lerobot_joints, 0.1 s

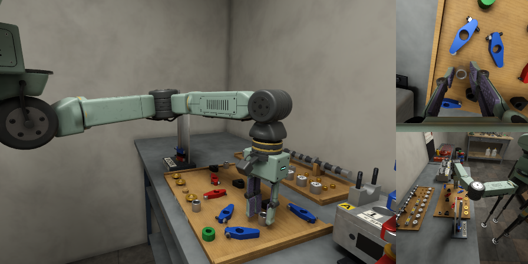R joints 1 93 88 97 87 92 93, 568 -404 46, 0 0 -100, 20 98 0, 32. Torso joints 618. Base. Camera 138 -583 327, 73 65 -21, 66 -75 0
{"j1.pos": 1.3, "j2.pos": 93.1, "j3.pos": 87.6, "j4.pos": 96.8, "j5.pos": 86.7, "j6.pos": 92.2, "j7.pos": 93.3, "grip.pos": 27, "t1.pos": 617.6, "forward.pos": 0.0, "left.pos": 0.0, "turn_left.pos": 0.0}

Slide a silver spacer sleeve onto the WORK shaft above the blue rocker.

{"j1.pos": 1.2, "j2.pos": 92.6, "j3.pos": 88.2, "j4.pos": 97.0, "j5.pos": 87.3, "j6.pos": 91.6, "j7.pos": 93.3, "grip.pos": 27, "t1.pos": 617.6, "forward.pos": 0.0, "left.pos": 0.0, "turn_left.pos": 0.0}
